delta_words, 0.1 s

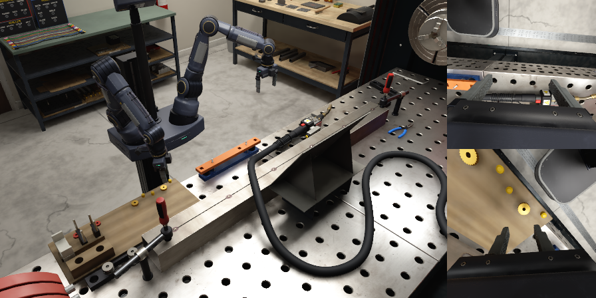R -282 1034 1221, 10 100 0, -1 0 100, 47. L 211 890 1780, 0 100 0, 77 0 64, 110. Base. Camera 1988, -1 59 81, 100 2 0

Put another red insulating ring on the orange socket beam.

R left 43 down 2 near 32 cw 6 close 3 L right 0 B500500500
